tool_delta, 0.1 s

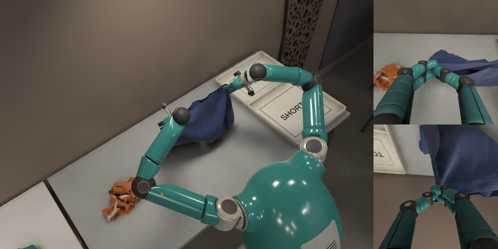R 110 1232 1228, -47 78 42, -66 0 -75, 0, tips 0 -2 145, 12 -2 144, -12 7 149. L -177 1236 1029, -35 78 51, 82 0 57, 0, tips 0 4 142, 12 -5 145, -12 -7 145. Base. Camera 2367, -6 77 63, 100 7 0

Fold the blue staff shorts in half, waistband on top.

R469495497502494501500t500525483i500485491m500473486 L532501497500507500500t500481488i500516492m500516492 B500500500
